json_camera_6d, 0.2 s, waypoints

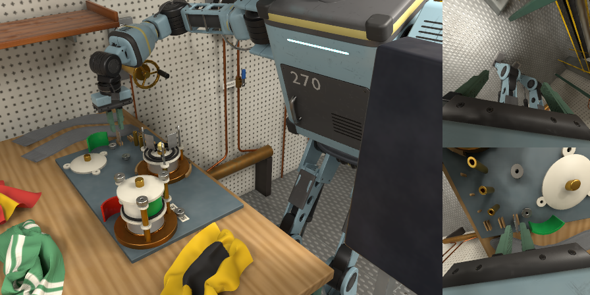R -335 -67 1331, 3 86 51, -80 33 -50, 17. L 389 254 1082, -24 75 62, -88 -43 18, 110. Base. Camera 1487, -3 -86 -51
{"right": {"position": [-0.335, -0.067, 1.331], "rotation": [0.599, 0.393, -0.698, -0.800, 0.327, -0.502], "gripper": 0.017}, "left": {"position": [0.389, 0.254, 1.082], "rotation": [-0.401, 0.505, -0.765, -0.885, -0.430, 0.180], "gripper": 0.110}, "base": [0.000, 0.000, 0.000]}

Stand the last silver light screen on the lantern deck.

{"right": {"position": [-0.335, -0.054, 1.339], "rotation": [0.598, 0.393, -0.698, -0.801, 0.326, -0.503], "gripper": 0.017}, "left": {"position": [0.389, 0.254, 1.082], "rotation": [-0.401, 0.505, -0.765, -0.885, -0.429, 0.180], "gripper": 0.110}, "base": [0.000, 0.000, 0.000]}
